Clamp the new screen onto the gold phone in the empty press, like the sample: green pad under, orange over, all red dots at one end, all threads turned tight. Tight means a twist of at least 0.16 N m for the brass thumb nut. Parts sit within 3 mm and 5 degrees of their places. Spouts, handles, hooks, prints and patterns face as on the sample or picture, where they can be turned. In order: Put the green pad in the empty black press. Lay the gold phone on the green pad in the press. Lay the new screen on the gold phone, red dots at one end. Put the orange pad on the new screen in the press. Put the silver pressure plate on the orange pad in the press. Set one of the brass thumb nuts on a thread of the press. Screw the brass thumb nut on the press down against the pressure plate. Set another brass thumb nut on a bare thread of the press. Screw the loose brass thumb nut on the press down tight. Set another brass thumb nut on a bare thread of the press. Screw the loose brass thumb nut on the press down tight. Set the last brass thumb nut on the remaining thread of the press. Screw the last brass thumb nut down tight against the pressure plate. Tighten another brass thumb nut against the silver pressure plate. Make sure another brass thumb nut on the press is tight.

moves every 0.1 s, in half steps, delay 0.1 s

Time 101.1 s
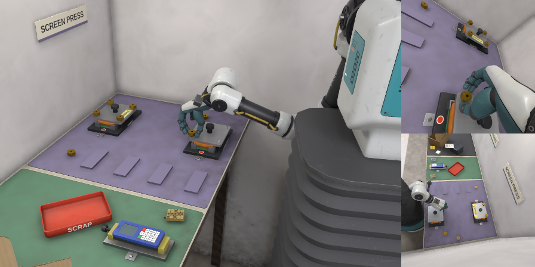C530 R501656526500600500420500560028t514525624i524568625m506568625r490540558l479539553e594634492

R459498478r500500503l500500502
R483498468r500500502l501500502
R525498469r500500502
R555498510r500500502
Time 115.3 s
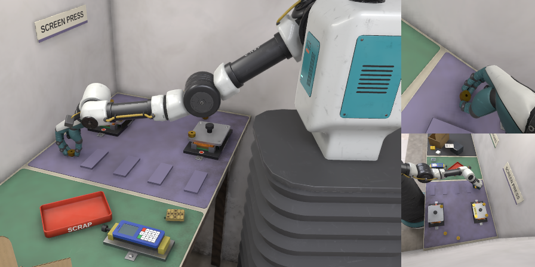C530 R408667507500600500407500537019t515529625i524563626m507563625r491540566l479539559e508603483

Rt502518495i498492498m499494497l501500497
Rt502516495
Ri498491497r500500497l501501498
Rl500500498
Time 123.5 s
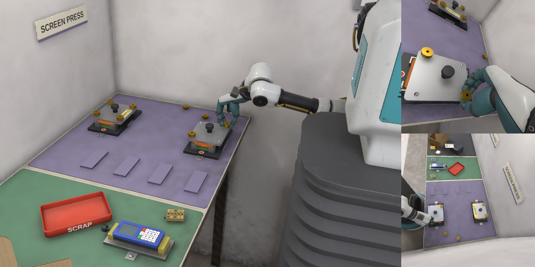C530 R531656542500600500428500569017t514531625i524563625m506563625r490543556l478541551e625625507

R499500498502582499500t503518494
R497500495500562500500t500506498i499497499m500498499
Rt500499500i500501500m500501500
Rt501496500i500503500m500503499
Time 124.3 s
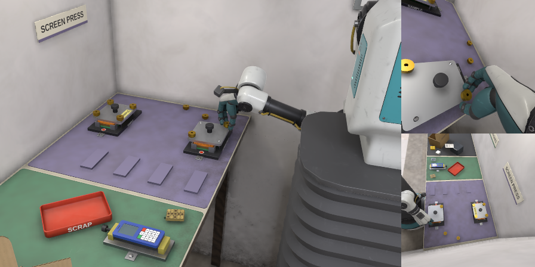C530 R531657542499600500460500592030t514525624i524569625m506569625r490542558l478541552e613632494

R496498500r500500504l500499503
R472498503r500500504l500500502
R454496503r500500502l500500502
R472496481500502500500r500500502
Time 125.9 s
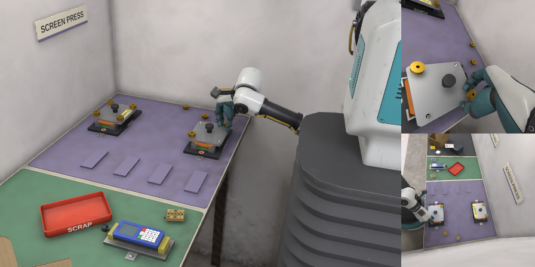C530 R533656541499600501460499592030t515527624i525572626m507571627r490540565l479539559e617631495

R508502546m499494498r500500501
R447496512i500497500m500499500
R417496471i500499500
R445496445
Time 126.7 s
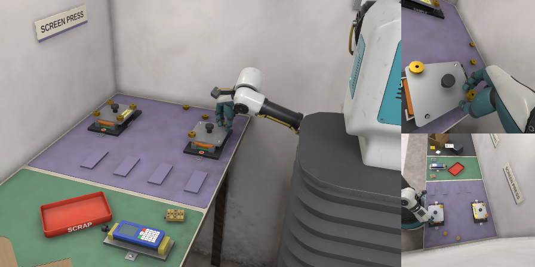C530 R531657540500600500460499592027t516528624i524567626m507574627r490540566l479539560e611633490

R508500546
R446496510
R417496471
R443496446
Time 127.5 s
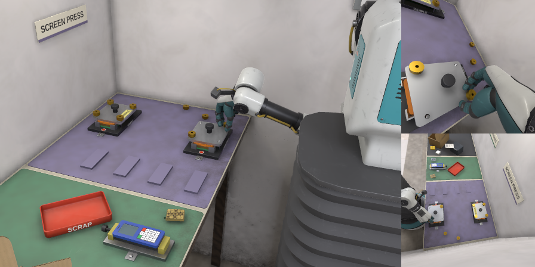C530 R530657540500600500460499592028t516528624i524567626m508574627r490540566l479539560e611633490

R508500546m499494498
R447496512m500498500
R417496471
R445496445m500501500
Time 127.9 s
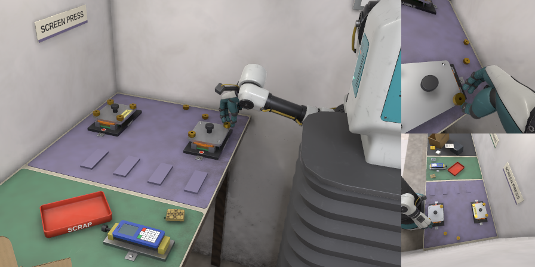C530 R528657545501600499461501592031t502520624i524566625m507565625r490540566l479539560e609632495

R490494446t514509500
R551500485
R581500526t501501500
R559500548m498492498
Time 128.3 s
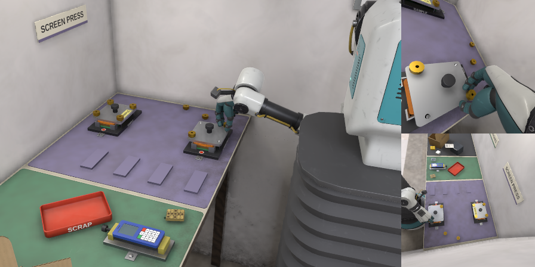C530 R533657541500600500460499592028t516528624i525572626m507571626r490540566l479539560e617631494

R508500546m499494499
R447496512m500499500
R417496471
R445496445
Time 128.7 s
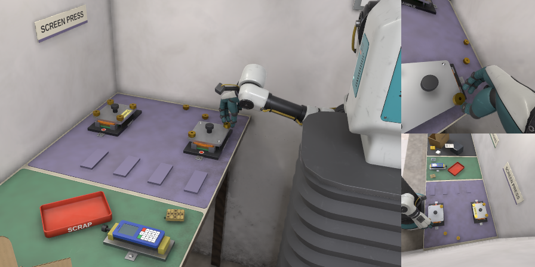C530 R528657545501600499461501592031t503519624i524566625m506566625r490540566l479539560e609632495

R490496446t514509500
R551500485t504504499
R581498526t500501500
R559500548
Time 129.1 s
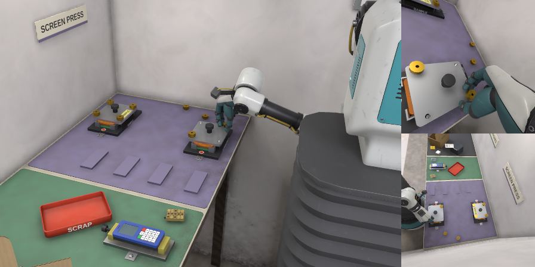C530 R533657541500600500460499592028t516528624i525572626m507570626r490540566l479539560e617631495

R508500546m499494499
R447496512m500499500
R417496471
R445496445
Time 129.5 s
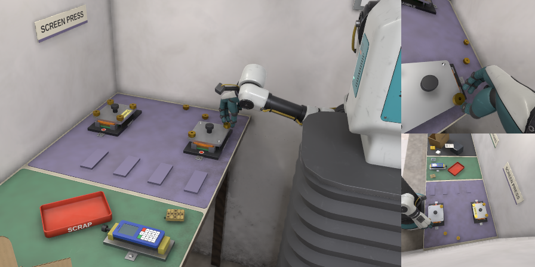C530 R530657546501600500461501592026t505524624i524566625m506565625r490540566l479539560e615630499

R490494446t514509500
R552500487t505505499
R583500525t501501500
R568500535t499500500m498492498
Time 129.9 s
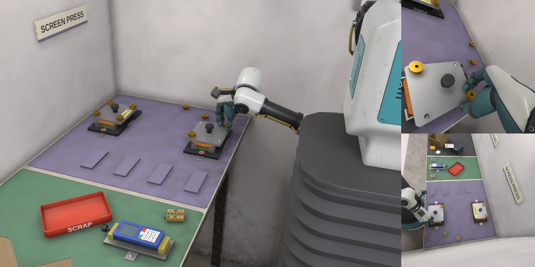C530 R533657541500600500460499592028t516528624i525572626m507570626r490540566l479539560e617631495

R533500524
R503496510
hold
Rm500501500
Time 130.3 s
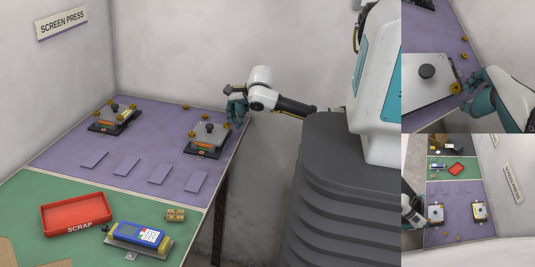C530 R537657545500600500461500592023t515528624i524566625m506565625r490540566l479539560e622629500

hold
hold
hold
hold
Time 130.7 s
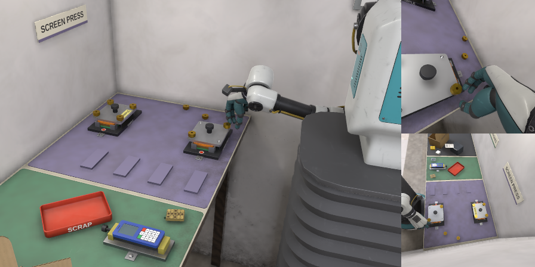C530 R537657545500600500461500592023t515528624i524566625m506566625r490540566l479539560e622629500

R499498498
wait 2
R490498512
R474498520
R441498499
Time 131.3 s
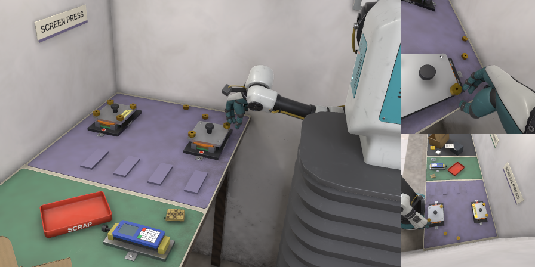C530 R536657547500600500461500592023t515528624i524566625m506566625r490540566l479539560e619629502

R420498467
R446494444
R489494445t514509500
R548500484t506505500
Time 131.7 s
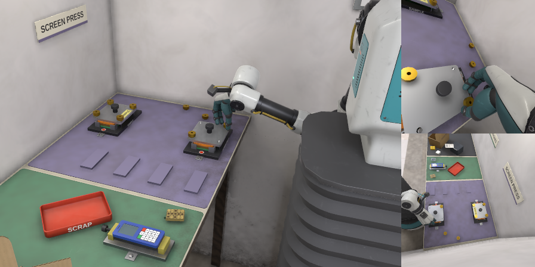C530 R525657540500600500460500592026t513526625i524566625m506566625r490540566l479539560e607633488

R579500527t501501500
R559502548m499492498
R508500546m500494499
R449496511m500498500
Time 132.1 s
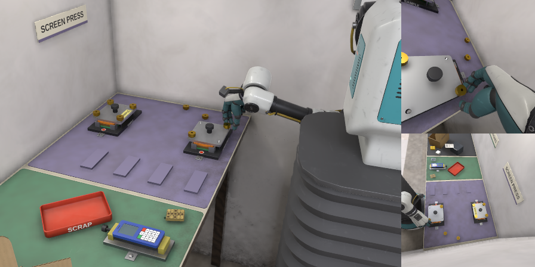C530 R536657546500600500460500592024t516528624i524567625m506566625r490540566l479539560e619629501

R419496470m501500500
R445496445m500501500
R488496447t514508500
R549500486
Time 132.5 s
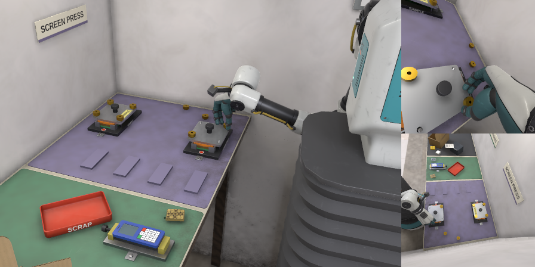C530 R526657541500600500460500592027t511524625i524566625m507566625r490540566l479539560e606633491

R581498526t501501500
R559500548t499500500m498493498
R511500546m499493498
R450496512m500498500
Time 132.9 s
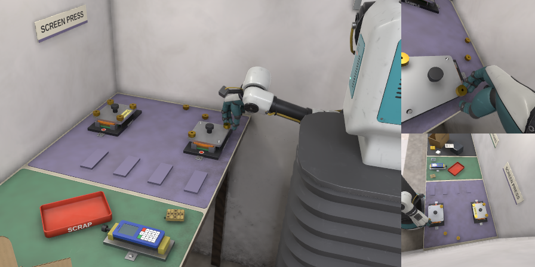C530 R536657546500600500460500592024t515528624i524567625m506566625r490540566l479539560e619629501

R418496473502498499500t500497500i500503500m500503500
R443496455500484500500i500503500
R481494463499470503500
R520498492500464500500t511505500
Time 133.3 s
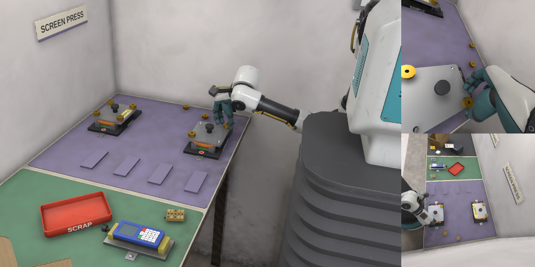C530 R526657542500600500456500590033t507520624i524568625m506568625r490540566l479539560e608632493

R537498515501460502500t502501500
R527498513501444502500
R510498502500428500500
R500496496500420500500
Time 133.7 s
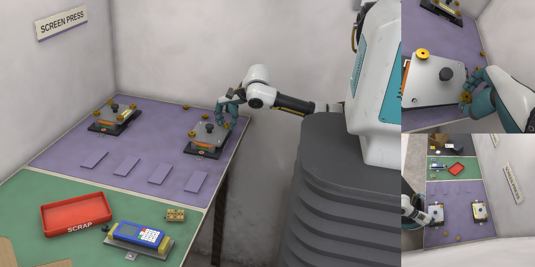C530 R530657543500600501428500570029t516524624i524569625m506569625r490540566l479539560e624626507

R497496495498424501500
R496496497498454501500
R497496499500486500500
hold
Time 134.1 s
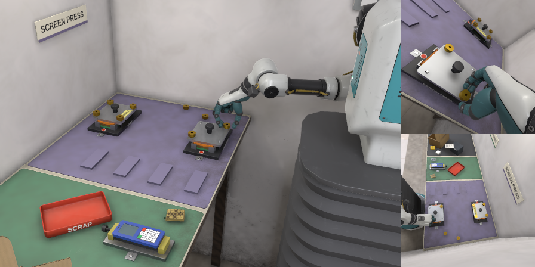C530 R531657543500600500404500527030t516524624i524569625m506569625r490540566l479539560e634610526

hold
hold
hold
Rt499505500i500495500m500495500
R498498496500502500500
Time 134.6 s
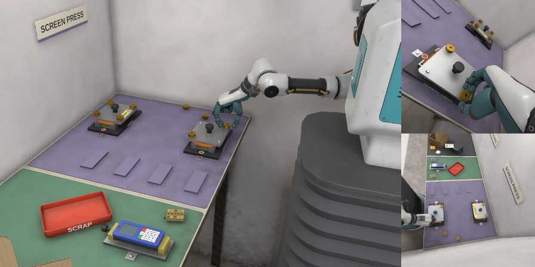C530 R531657543500600500404500527030t516524624i524569625m506569625r490540566l479539560e634610526

R498498496i500495500m500495500
R499498498500502500500t500504500i500495500m500495500
R499498498t500499500i499500500m500495500
R499498498500506500500t500501500i500499500m500499500
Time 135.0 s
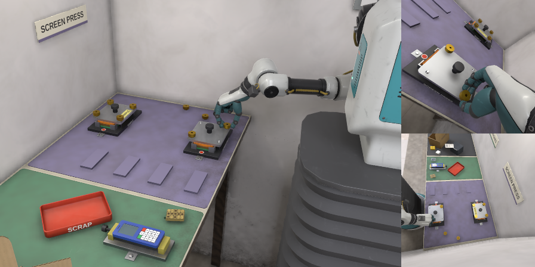C530 R531657543500600500404500528020t515528625i524564626m506563626r490540566l479539560e634611526

R499498498500530500500t502514496i499493498m500495497r500500498l500500499
R499498498500554500500t503524492i499488496m500491495r500500497l501500497
R498498496500552500500t503526490i498487495m500490495
R496498497500540500500t506528489i497485495m499489495r500500497l501501497
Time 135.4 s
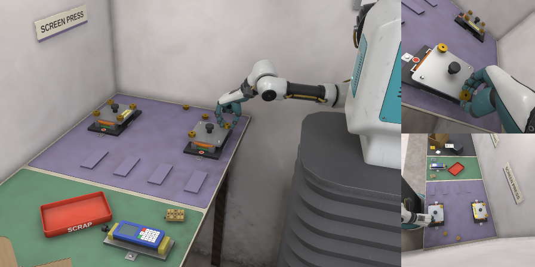C530 R531657543500600500414500552016t512530624i524563625m506561625r490540564l479539558e630620514

R496496497502534499500t509530488i497484494m499487494r500500497
R497496499502534499500t511531487m499486493r500500497l500500498
R497496499500532500500t512531487r500500497l500500498
R499496498500530500500l500500498
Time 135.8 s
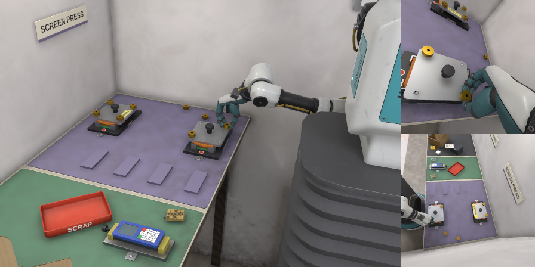C530 R531657542500600500431500572015t509531623i525561625m506561625r490540561l479540555e623627505

R498496501502524499500t514531486m500485493r500501497l500501498
R498496501502516499500
R499496498500512500500t516531487i495485494l500501498
R497496499500512500500r499501498
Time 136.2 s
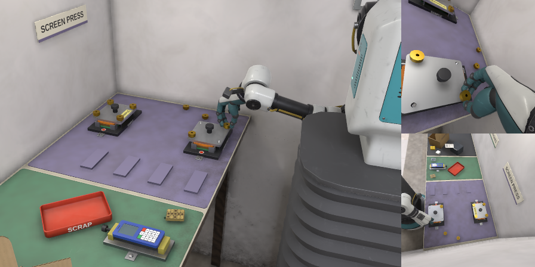C530 R531657543500600500442500582014t508532623i525561625m507561624r491541558l479541553e619629500

R496496497500510500500
R496496497500510500500t517531486m498487494r499501499l500501499
R496496497500512500500
R496496497500512500500
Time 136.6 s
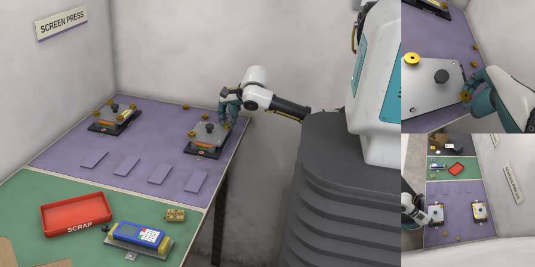C530 R531657543500600500449500586014t508532623i523562625m506559624r490542556l478542551e617631498

R496496497500510500500t518532486i498483494r500501500
R499498498500496500500
hold
Rt519531485i496482492m500490495
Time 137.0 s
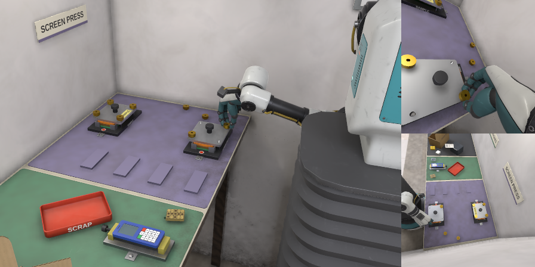C530 R531657543500600500451500587013t509532623i525562625m505558624r490542556l478542551e617631497

Rm500493496
hold
R496498497i495480492
hold
hold
